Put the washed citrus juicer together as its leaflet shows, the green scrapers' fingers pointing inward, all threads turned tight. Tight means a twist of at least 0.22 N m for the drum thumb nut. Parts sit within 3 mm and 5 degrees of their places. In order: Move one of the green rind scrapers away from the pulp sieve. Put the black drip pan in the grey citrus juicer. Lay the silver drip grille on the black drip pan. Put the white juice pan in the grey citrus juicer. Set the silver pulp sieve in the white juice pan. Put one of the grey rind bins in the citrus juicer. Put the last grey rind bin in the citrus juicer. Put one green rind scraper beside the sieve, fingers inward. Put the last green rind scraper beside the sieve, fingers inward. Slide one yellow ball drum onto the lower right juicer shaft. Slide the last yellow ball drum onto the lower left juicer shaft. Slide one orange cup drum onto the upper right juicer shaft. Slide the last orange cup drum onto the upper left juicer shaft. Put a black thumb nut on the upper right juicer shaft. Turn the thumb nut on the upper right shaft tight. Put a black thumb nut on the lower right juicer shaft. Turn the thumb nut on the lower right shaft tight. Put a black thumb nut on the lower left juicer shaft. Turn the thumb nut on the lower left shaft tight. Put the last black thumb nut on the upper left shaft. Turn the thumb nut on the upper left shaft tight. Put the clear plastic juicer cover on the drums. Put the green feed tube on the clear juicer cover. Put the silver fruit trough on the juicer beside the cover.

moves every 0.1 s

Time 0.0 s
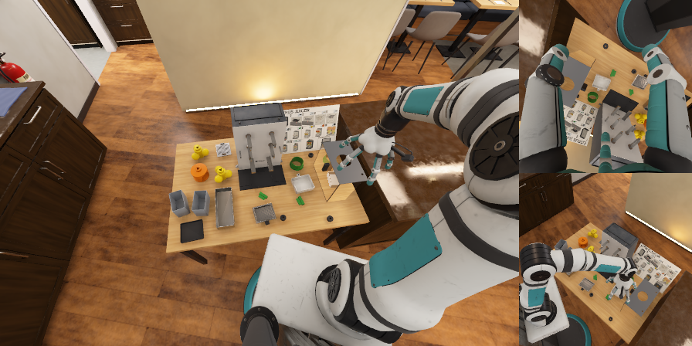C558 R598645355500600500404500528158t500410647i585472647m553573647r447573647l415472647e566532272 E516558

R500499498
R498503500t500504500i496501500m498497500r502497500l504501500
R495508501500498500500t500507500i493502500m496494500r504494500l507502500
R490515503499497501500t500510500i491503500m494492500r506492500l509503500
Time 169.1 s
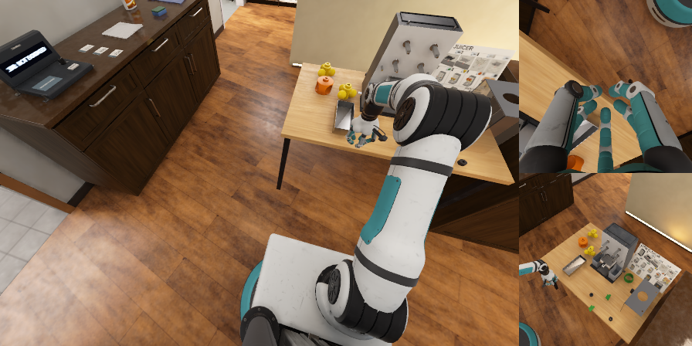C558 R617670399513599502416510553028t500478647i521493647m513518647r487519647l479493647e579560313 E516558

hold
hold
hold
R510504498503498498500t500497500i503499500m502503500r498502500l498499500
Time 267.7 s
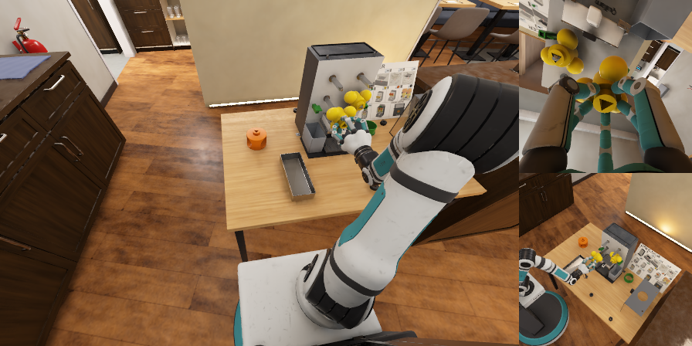C551 R589623410484500599415449487040t500472646i528491647m517522647r484523647l472490647e567539300 E491552

R499499508
R499499508
R498498508
R498498508
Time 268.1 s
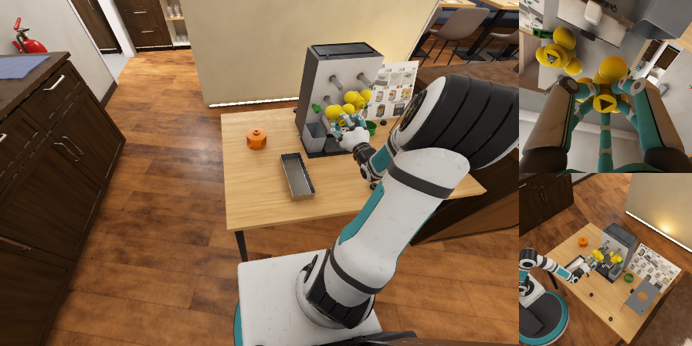C551 R589623415484500599415449486040t500472646i528491647m517522647r484523647l472490647e567540303 E491552

R498499508
R499498508
R499498509
R498498511
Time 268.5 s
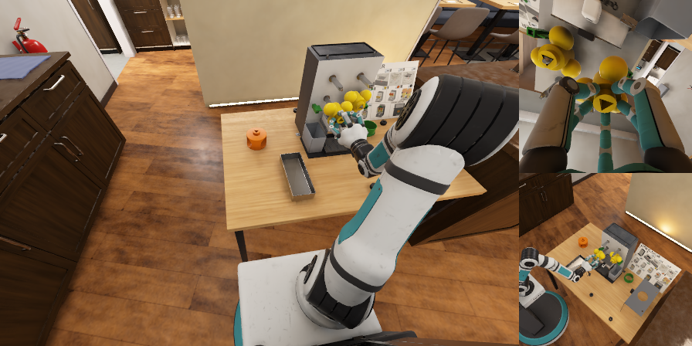C551 R588623419484500599415449486040t500472646i528491647m517522647r484523647l472490647e567541305 E491552

R497499513
R497499515
R497499517
R497498518
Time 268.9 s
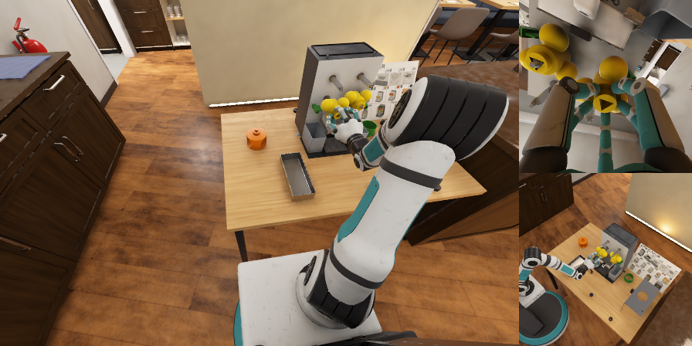C551 R587623426484500599415449486040t500472646i528491647m517522647r484523647l472490647e567543309 E491552

R497498518
R497498517
R498498516
R498498513
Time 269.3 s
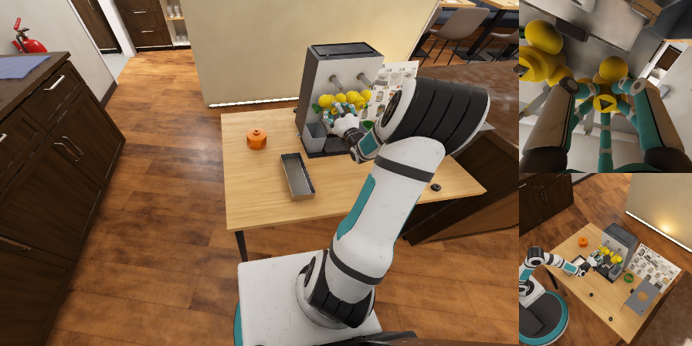C551 R586623435484500599415449486040t500472646i528491647m517522647r484523647l472490647e567545313 E491552

R498498509
R499499505
R499499503
hold
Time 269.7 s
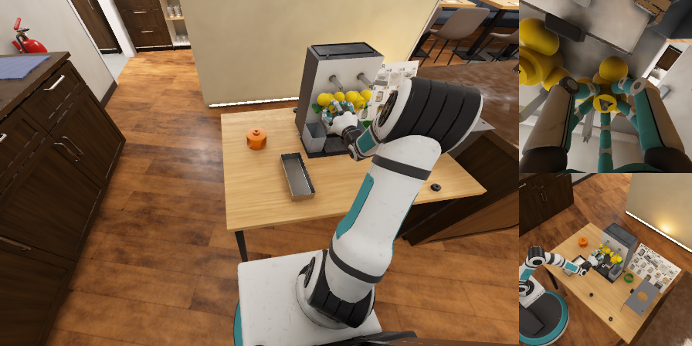C551 R585623437484500599415449486040t500472646i528491647m517522647r484523647l472490647e567546315 E491552

hold
Rt500522488i469510480m481474480r519474480l531511480
Rt500511494i482506490m489486490r510485490l518507490
Rt500498499i499501498m500500498r500500498l501501498
Rt500493501i506499500m504506500r496505500l495499500
Rt500492501i506498500m504507500r495506500l494499500
Ri507498501m504507501r495506501l493499501
